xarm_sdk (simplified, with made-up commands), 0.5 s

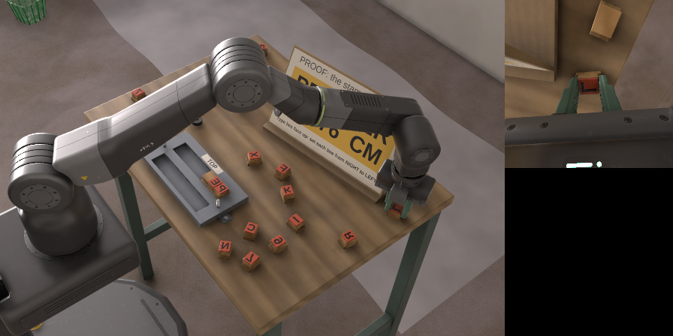R 674 -384 25, 5 4 -100, 39 -92 -2, 27. Base. Camera -72 -870 1114, 39 53 -75, 81 -59 0
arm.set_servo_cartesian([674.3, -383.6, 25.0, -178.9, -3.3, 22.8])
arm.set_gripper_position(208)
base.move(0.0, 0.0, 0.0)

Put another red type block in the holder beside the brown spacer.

arm.set_servo_cartesian([673.4, -381.9, 47.8, -179.0, -3.3, 22.8])
arm.set_gripper_position(99)
base.move(0.0, 0.1, 0.0)
